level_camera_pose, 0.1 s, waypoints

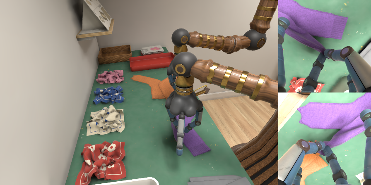R 165 535 855, 0 100 -1, -99 0 -13, 0, tips 0 -11 177, 116 0 177, 1 6 180, -116 0 177. L 122 535 556, 0 100 0, 96 0 -29, 0, tips 0 12 177, 115 0 177, 1 -5 180, -116 0 177. Base. Camera 644, -5 52 85, 99 10 0
R541634464500600499401500487000t500500500i500500500m500500500r500500500 L530634389500600500596500471000t500500500i500500500m500500500r500500500 B500500500

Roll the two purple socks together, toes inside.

R544635464500600500401500486000t500528480m499458463 L533635388500600500595500470000t500475482m498544463
